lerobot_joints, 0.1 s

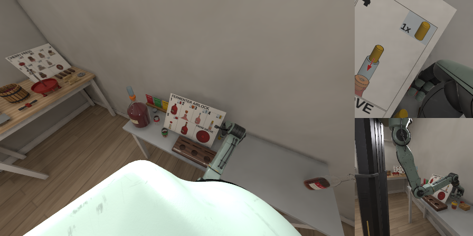R joints -15 14 100 8 -77 -3, 628 201 96, -3 10 -99, 94 34 0, 44, tips 20 24 148, 31 88 150, 8 88 150, -13 48 79. Torso joints 648. Camera 77 58 861, 39 48 -79, 78 -63 0
{"j1.pos": -14.7, "j2.pos": 13.9, "j3.pos": 100.2, "j4.pos": 8.4, "j5.pos": -77.3, "j6.pos": -2.5, "grip.pos": 38, "thumb_x.pos": 19.6, "thumb_y.pos": 24.4, "thumb_z.pos": 148.3, "index_x.pos": 30.5, "index_y.pos": 87.6, "index_z.pos": 149.9, "middle_x.pos": 8.5, "middle_y.pos": 88.0, "middle_z.pos": 150.0, "ring_x.pos": -13.2, "ring_y.pos": 48.3, "ring_z.pos": 79.3, "t1.pos": 647.9}

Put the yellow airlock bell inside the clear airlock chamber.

{"j1.pos": -14.7, "j2.pos": 13.7, "j3.pos": 99.8, "j4.pos": 8.4, "j5.pos": -76.7, "j6.pos": -2.6, "grip.pos": 39, "thumb_x.pos": 19.6, "thumb_y.pos": 24.3, "thumb_z.pos": 148.3, "index_x.pos": 30.5, "index_y.pos": 87.6, "index_z.pos": 149.9, "middle_x.pos": 8.4, "middle_y.pos": 87.4, "middle_z.pos": 149.4, "ring_x.pos": -13.2, "ring_y.pos": 48.6, "ring_z.pos": 78.8, "t1.pos": 647.8}
